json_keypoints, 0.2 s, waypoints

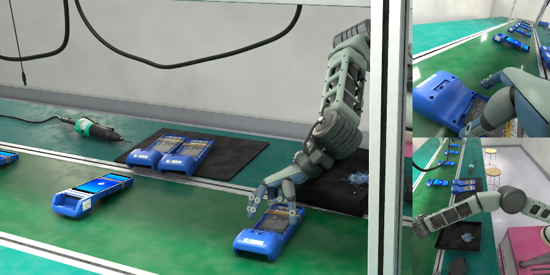R 338 873 790, -4 51 -86, 99 12 3, 77, tips 12 -4 105, 19 84 106, 7 87 106, -8 36 47, -18 35 43. Camera -224 2007 1496, 49 -78 -38, -86 -50 -8
{"arm": {"points": [342.7, 811.1, 892.3, 290.5, 867.1, 788.0, 386.3, 878.6, 791.0], "thumb": [11.9, -3.6, 105.0], "index": [19.2, 83.9, 106.0], "middle": [6.7, 87.3, 106.1], "ring": [-8.4, 35.9, 47.3], "little": [-18.2, 34.8, 43.0]}}

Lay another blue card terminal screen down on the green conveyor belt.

{"arm": {"points": [356.0, 769.1, 911.2, 303.1, 825.2, 806.3, 402.9, 837.2, 810.7], "thumb": [12.4, -8.7, 103.9], "index": [20.3, 87.3, 105.0], "middle": [5.7, 88.8, 106.1], "ring": [-8.4, 34.8, 50.8], "little": [-17.7, 32.8, 46.0]}}
